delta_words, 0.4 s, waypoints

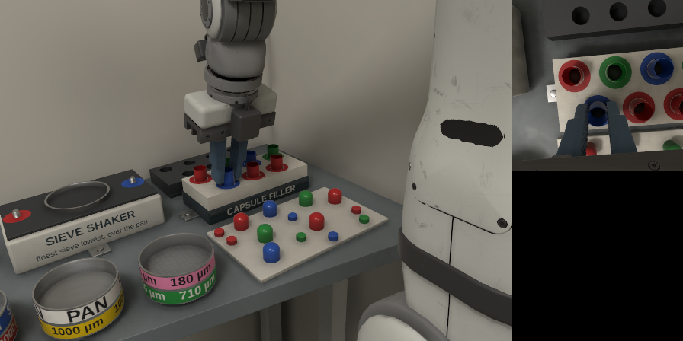R -53 242 546, -15 97 21, 83 0 56, 18. Camera 305, -2 41 91, 100 5 0

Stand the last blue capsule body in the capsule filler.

R down 4 tipaway 0 close 3
